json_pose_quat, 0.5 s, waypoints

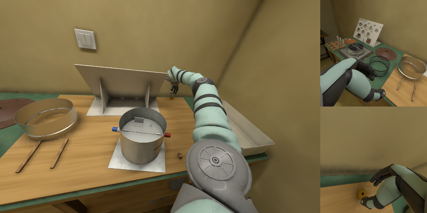R 466 -760 64, 0 7 -100, 1 -100 -7, 38, tips 13 14 105, 18 64 105, 4 65 105. L 460 229 283, 10 -74 -66, -93 -30 20, 31, tips 13 -17 104, 18 -61 105, 4 -61 105. Base. Head -53 30. Camera 155 -74 464, 41 -70 -59, -79 -60 16
{"right": {"position": [0.466, -0.760, 0.064], "rotation": [0.034, -0.999, -0.004, 0.000], "gripper": 0.038, "thumb": [0.013, 0.014, 0.105], "index": [0.018, 0.064, 0.105], "middle": [0.004, 0.065, 0.105]}, "left": {"position": [0.460, 0.229, 0.283], "rotation": [0.311, 0.760, -0.504, 0.269], "gripper": 0.031, "thumb": [0.013, -0.017, 0.104], "index": [0.018, -0.061, 0.105], "middle": [0.004, -0.061, 0.105]}, "base": [0.000, 0.000, 0.000], "head": [-0.932, 0.518]}

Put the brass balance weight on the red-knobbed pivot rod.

{"right": {"position": [0.464, -0.758, 0.028], "gripper": 0.033, "thumb": [0.013, 0.016, 0.104], "index": [0.018, 0.063, 0.106], "middle": [0.004, 0.063, 0.105]}, "left": {"rotation": [0.311, 0.760, -0.503, 0.269], "thumb": [0.012, -0.017, 0.104], "index": [0.018, -0.062, 0.105]}, "head": [-0.930, 0.518]}
